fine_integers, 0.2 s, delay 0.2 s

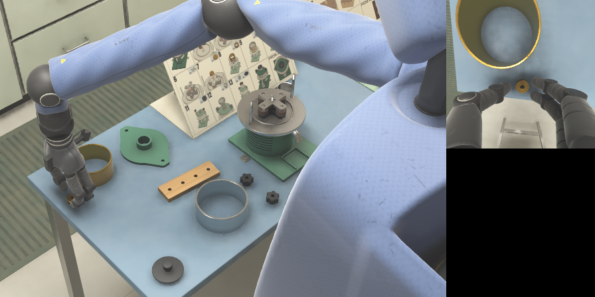R 836 213 33, 0 0 -100, -98 -22 0, 38, tips 0 -30 176, 15 31 177, -15 31 177. Base. Camera -312 582 1360, 57 -41 -71, -58 -82 1
83599,21279,3308,-24496,19637,37,3809,0,-2977,17551,1517,3089,17734,-1517,3075,17744,0,0,0

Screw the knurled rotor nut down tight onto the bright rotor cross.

83569,21289,2332,-24496,19627,48,3765,0,-3087,17703,1517,2908,17796,-1517,3003,17847,1,2,-1
